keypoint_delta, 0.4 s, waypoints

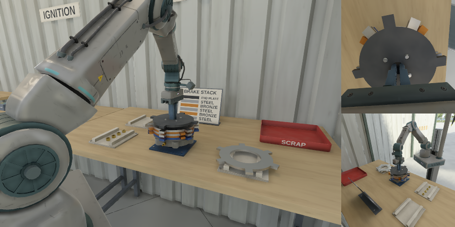R 6 241 803, 0 100 0, -51 0 -86, 7. Base. Camera 370, 0 27 96, 100 2 0

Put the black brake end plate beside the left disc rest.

R441472528499500506501500495 B500500500
